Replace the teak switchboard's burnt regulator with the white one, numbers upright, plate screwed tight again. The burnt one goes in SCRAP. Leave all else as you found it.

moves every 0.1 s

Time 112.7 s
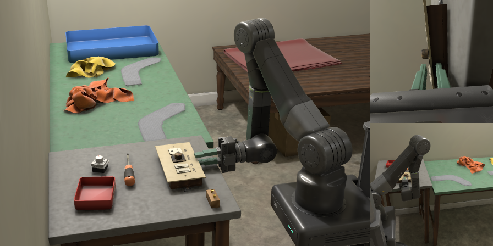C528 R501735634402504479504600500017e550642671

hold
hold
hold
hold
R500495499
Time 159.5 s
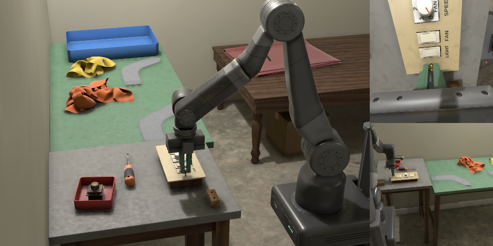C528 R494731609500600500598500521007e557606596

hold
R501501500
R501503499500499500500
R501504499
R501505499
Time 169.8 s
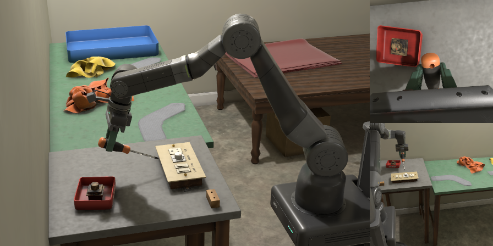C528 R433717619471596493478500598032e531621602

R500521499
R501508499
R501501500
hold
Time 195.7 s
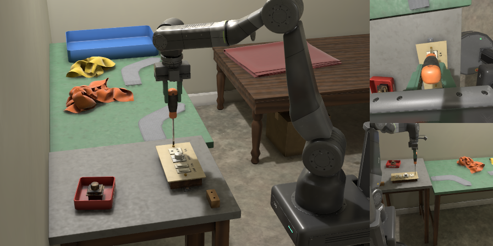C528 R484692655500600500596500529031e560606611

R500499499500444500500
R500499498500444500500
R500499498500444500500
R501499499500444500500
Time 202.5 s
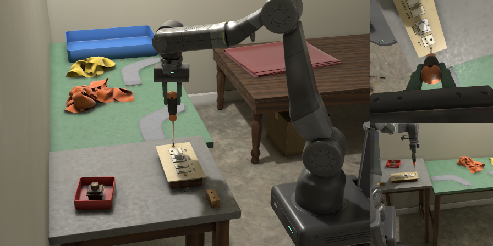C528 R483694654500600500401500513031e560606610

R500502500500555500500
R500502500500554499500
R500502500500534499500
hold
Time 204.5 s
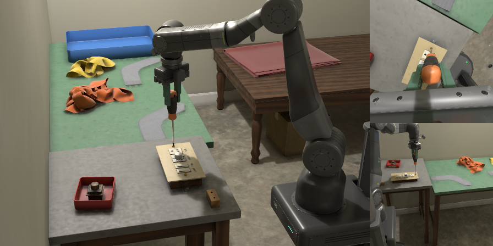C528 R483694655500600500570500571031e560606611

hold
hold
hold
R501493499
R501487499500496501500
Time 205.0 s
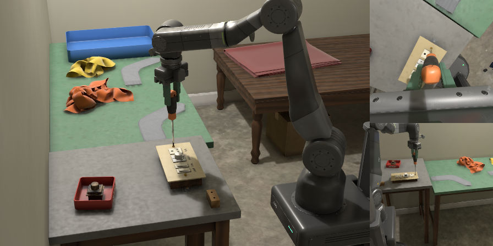C528 R483693655500600500568500574031e560606611

R502483497500477501500
R503482494500458500500
R505487484500449500500
R507494474500448500500
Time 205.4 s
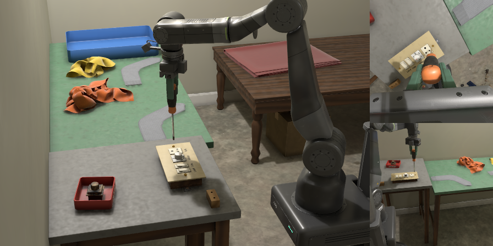C528 R484687651499600500520500598031e563605609

R509497469500448500500
R510499468500447500500
R510499468500447500500
R509499468500448500500
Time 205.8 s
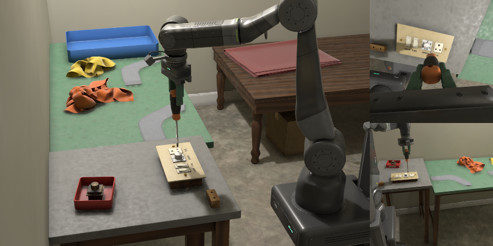C528 R487686637500600500442500582031e570602604

R509499468500448500500
R510500468500447500500
R509499468500447500500
R509499469500448500500
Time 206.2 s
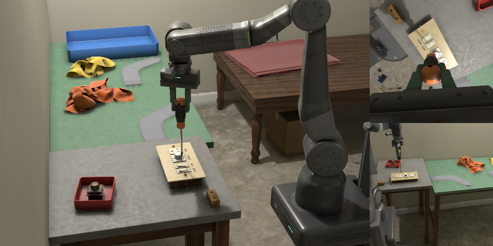C528 R491686623500600500401500515031e576601600

R509499469499448500500
R509500470499447500500
R508503476500447500500
R505506483500448500500
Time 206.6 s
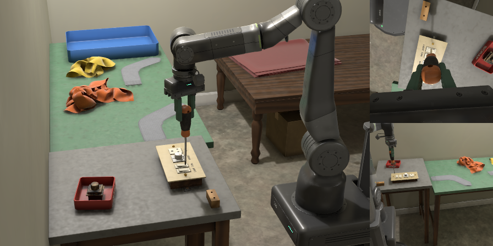C528 R494687610500600500421500438031e581600597

R503509491500448500500
R501511497500451500500
R501507500500470500500
R500502500499490500500
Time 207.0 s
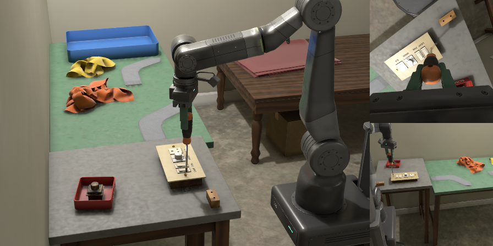C528 R494691608501600500476501403031e580600597

hold
R501499500500500500500
R501500500
R500502500
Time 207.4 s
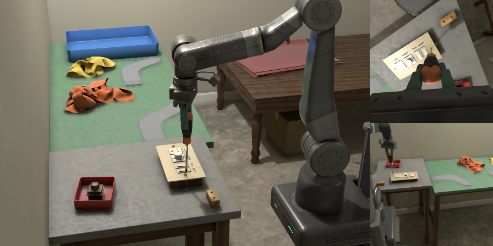C528 R494691608501600500477500403031e580600597

R500504501501500501500
R500505501
R501505500500504500500
R500504499500525500500
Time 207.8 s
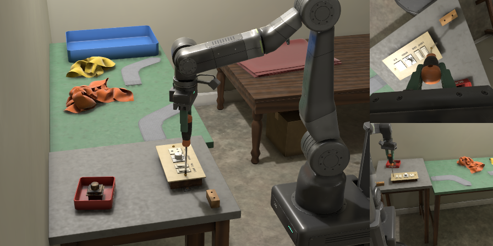C528 R494693608500600500475500403031e580600597

R500503500501546500500
R500502500501555500500
R500502500500557500500
R500502500500558499500
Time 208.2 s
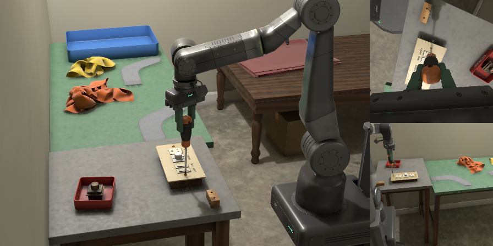C528 R494693608500600500414500448031e579600597

R500502500500558499500
R500502500501558499500
R501502501500558499500
R501502501500557499500
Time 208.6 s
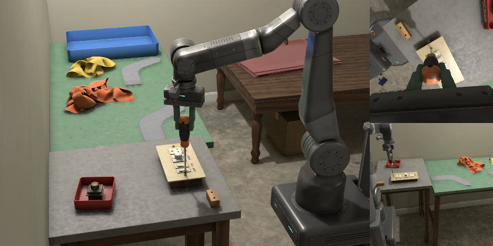C528 R493693608500600500406500533031e579600597

R501502501500557499500
R501502501500558499500
R501502501500558499500
R501502500500558499500
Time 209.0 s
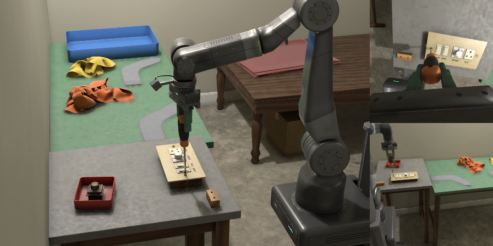C528 R493693609499600499465500594031e579600597

R501502500500558499500
R502502500499557499500
R502502501499557499500
R502502500499558499500
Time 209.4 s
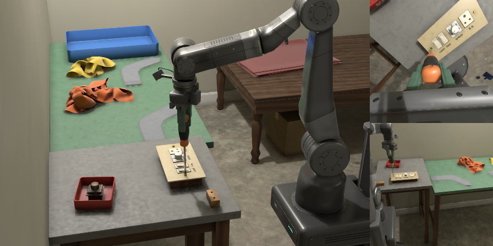C528 R493693609499600500550501587031e579600597

R502502499500558499500
R502502499500557500500
R502502500499557500500
R502502500499558500500
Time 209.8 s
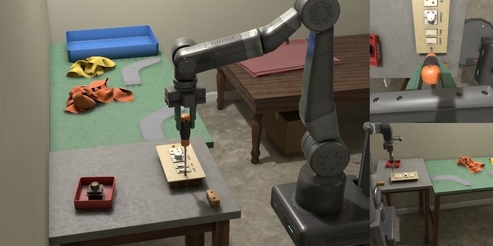C528 R494693609499600500598501518031e579600597

R502502499500558500500
R501502498500557500500
R501502499500557500500
R501502499500558500500
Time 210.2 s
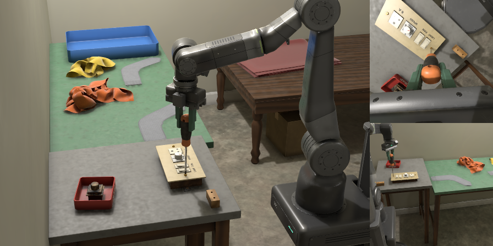C528 R494693609500600500577500436031e579600597

R501502499500554500500
R501502499500533500500
R501502500500512500500
hold
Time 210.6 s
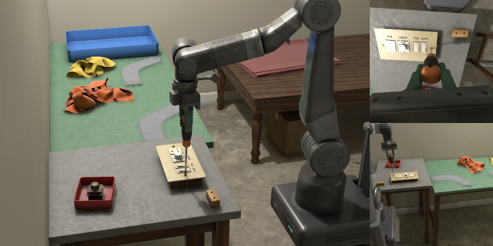C528 R494693608500600500535500406031e580600597

hold
R500498499501498500500
R500495500501493500500
R501495500500474500500
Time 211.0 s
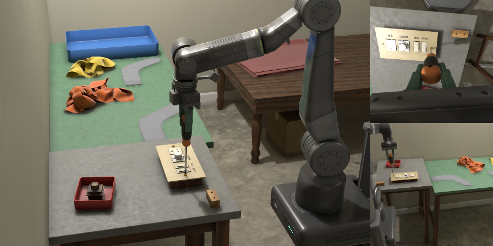C528 R494693608500600501539501408031e580600597

R501497501500454500500
R500499501500446500500
R500500501500444500500
R500500500500444500500
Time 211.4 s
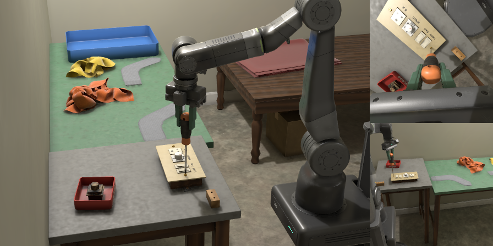C528 R494692609499600500592501461031e580600597

R500499500500444500500
R499499500500444500500
R499499500500444500500
R500500499500444500500
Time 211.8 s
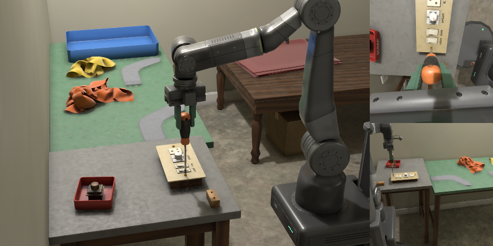C528 R494692609500600500590501544031e580600597

R500500499500443500500
R500499499500443500500
R500499500500444500500
R500499500500444500500
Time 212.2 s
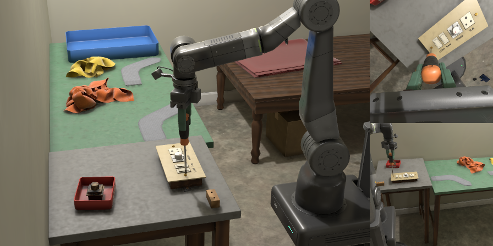C528 R493692609500600499524501597031e579600597

R500499499500444500500
R501499498500444500500
R501500499500444500500
R501500499500444500500
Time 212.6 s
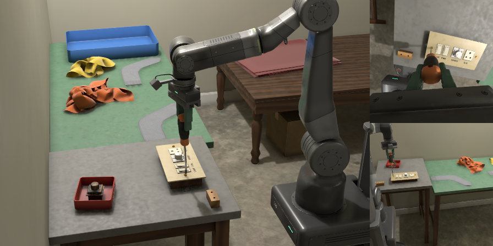C528 R493692608501600499442501581031e579600597

R501499499500443500500
R502499499500443500500
R502499500500444501500
R502499500500444501500
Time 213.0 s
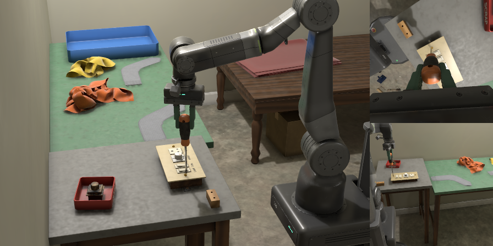C528 R494692608501600500400501508031e579600597

R502500500500448500500
R501503500500468500500
R500505500500493500500
R500504500500522500500
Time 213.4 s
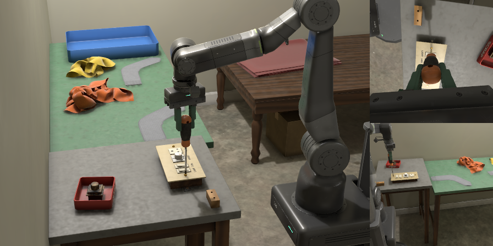C528 R494693608500600500408500461031e579600597

R501503500500546500500
R500502500500555499500
R500502501500557499500
R500502501500558499500
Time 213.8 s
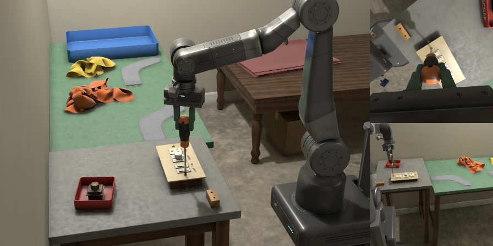C528 R493693608500600500407500536031e579600597

R501502501500557499500
R501502500500557499500
R501502500500558499500
R501502501500557499500
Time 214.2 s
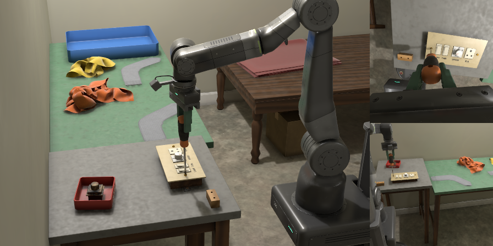C528 R493693608500600500468500595031e578600597

R501502501499557499500
R502502501499558499500
R502502500500558499500
R502502499500557499500
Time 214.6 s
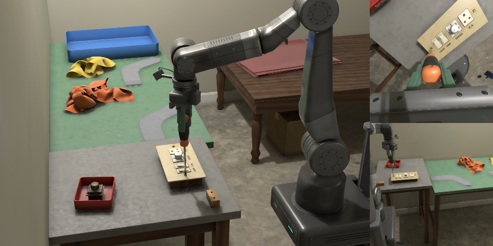C528 R493693609500600500552501586031e579600597

R502502500500557500500
R502502500499557500500
R502502500499557500500
R502502499500558500500
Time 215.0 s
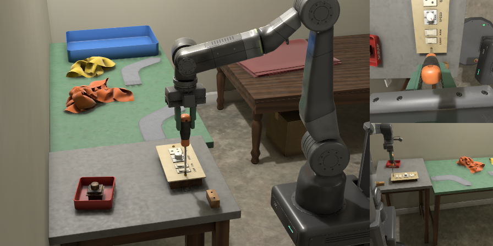C528 R494693609499600500599501516031e579600597

R501502499500558500500
R501502499500557500500
R501502499500557500500
R501502499500557500500
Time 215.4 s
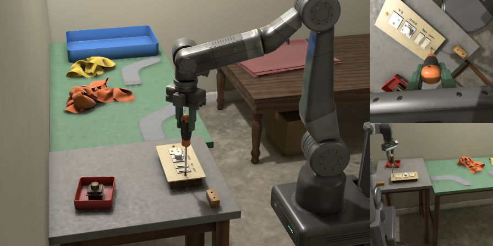C528 R494694609499600500576501435031e580600597

R501502499500553500500
R501502499500534500500
hold
hold
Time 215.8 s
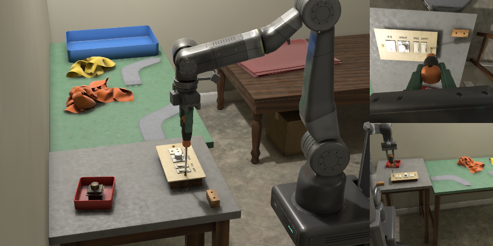C528 R494694608499600500534500406031e580600597

hold
R500498500500499500500
R500495500500493500500
R500495500501474500500
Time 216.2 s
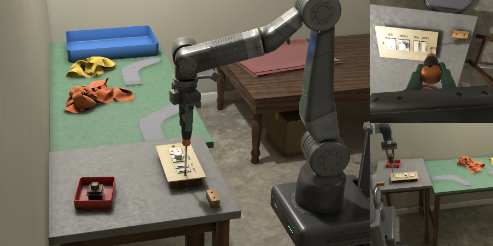C528 R494692609499600500544501410031e580600597

R501498501501454500500
R500499501500446500500
R500499501499444500500
R500499500500444500500
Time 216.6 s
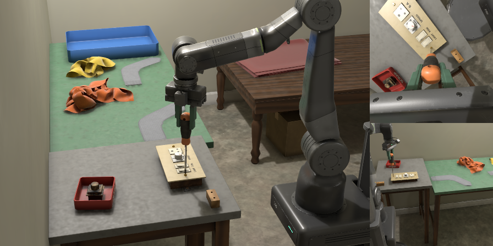C528 R494692609499600500596501471031e580600597

R500500500500444500500
R499500500500444500500
R499499500500444500500
R500499499500443500500
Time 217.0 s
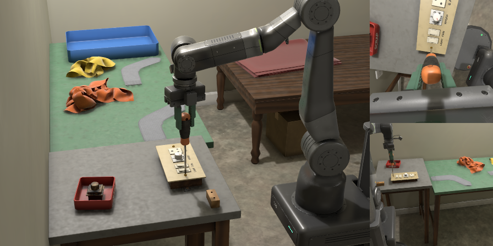C528 R494692609500600499584501554031e579600597

R500499499500443500500
R500499500500444500500
R500500500500444500500
R500500499500444500500
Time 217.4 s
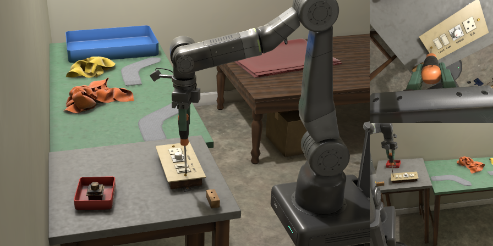C528 R493692609501600499513501599031e579600597

R500499499500444500500
R501499499500444500500
R501499499500444501500
R501499499500443501500
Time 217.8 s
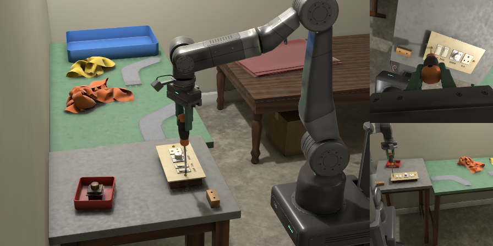C528 R493692608501600499433501575031e579600597

R502499499500443500500
R502500499500444500500
R501500499500444500500
R501499500500444500500
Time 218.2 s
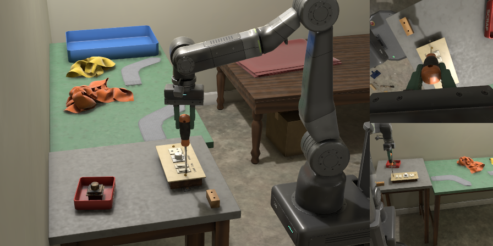C528 R494692608501600500400501497031e579600597

R502500500500448501500
R502502500500468501500
R501504500500493500500
R500504500500522500500
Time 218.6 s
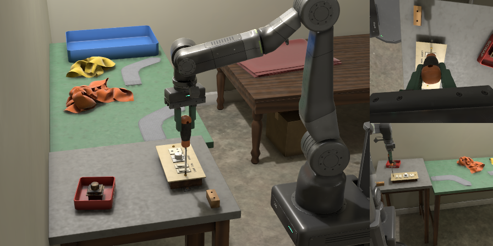C528 R494693608500600500406500466031e579600597

R500503500500545500500
R500502500500555499500
R500502501500557499500
R501502501500557499500
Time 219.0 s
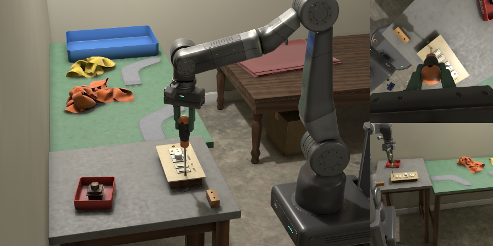C528 R493694608500600500411500546031e579600597

R501502501500557499500
R501502501500558499500
R501502501500558499500
R501502500500557499500
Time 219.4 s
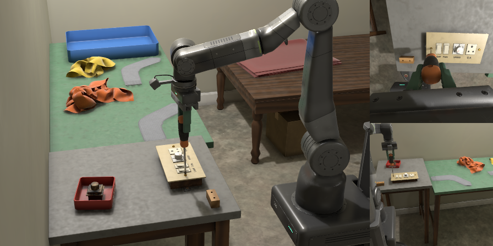C528 R493694609500600500478500598031e578600597

R501502500500557499500
R502502500499557499500
R502502501499557500500
R502502500499557500500
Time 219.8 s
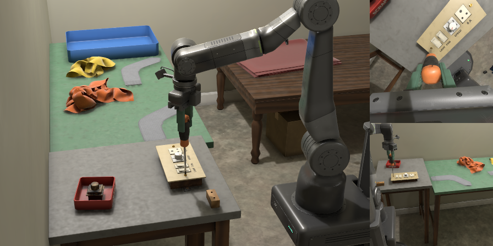C528 R494694609499600500560501580031e579600597

R502502500499557499500
R501502499500557499500
R502502499500557500500
R502502499500557500500
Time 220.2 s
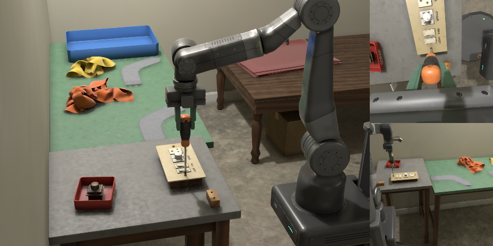C528 R494694609499600500600501506031e579600597

R502502500499557500500
R501502499499557500500
R501502499500558500500
R501502498500558500500
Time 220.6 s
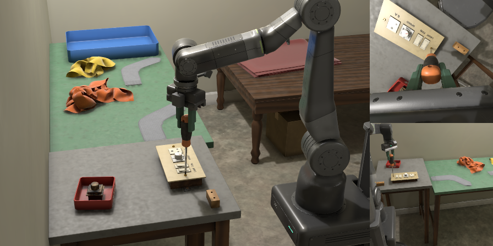C528 R494694609499600500568500427031e580600597

R501502499500553500500
R500502499500533500500
R500502500
hold
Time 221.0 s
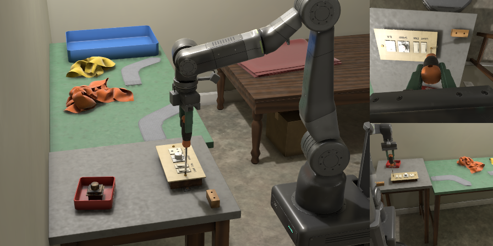C528 R494694608499600500534500406031e580600597

hold
R501498500500499500500
R501495500501493500500
R500495500501474500500
R500498500500454500500
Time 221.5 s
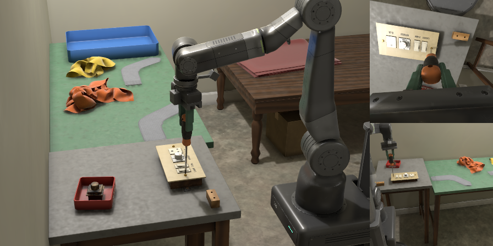C528 R494692608499600501551501414031e580600597

R500499501500445500500
R500499501500444500500
R500499501500444500500
R500500500500444500500
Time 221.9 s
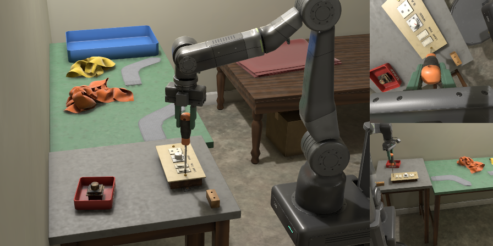C528 R494692609499600500598501482031e580600597

R500500500500444500500
R499499500500444500500
R499499500500444499500
R500500499500444500500
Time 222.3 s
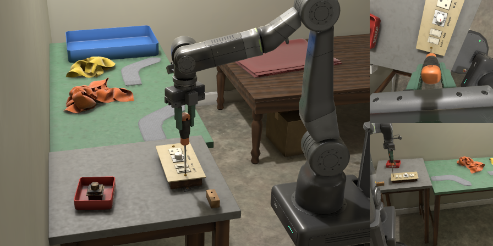C528 R494692609500600499578500563031e579600597

R500500499500444500500
R500499499500443500500
R500499499500443500500
R501499499500444500500
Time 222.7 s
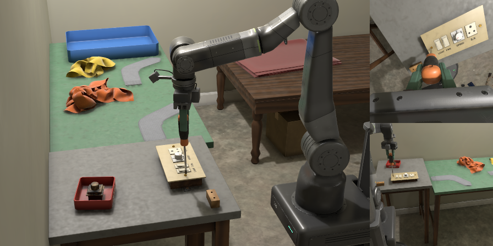C528 R493692609501600499502501600031e579600597

R501499499500444500500
R501499499500444500500
R501499499500444500500
R501499499500444500500
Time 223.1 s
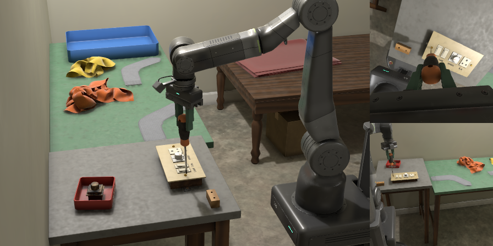C528 R493692608501600500426501567031e578600597

R501500499500444501500
R502500500500444501500
R502499500500443500500
R501499500500447500500
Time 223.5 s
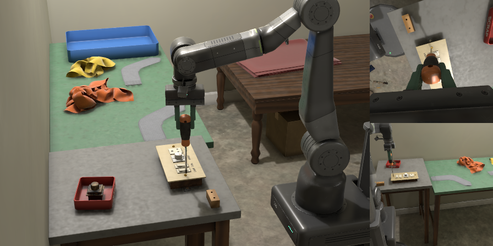C528 R494692608501600500401501487031e579600597

R501503500500468500500
R501505500500493500500
R500504500500522500500
R501503500500546500500
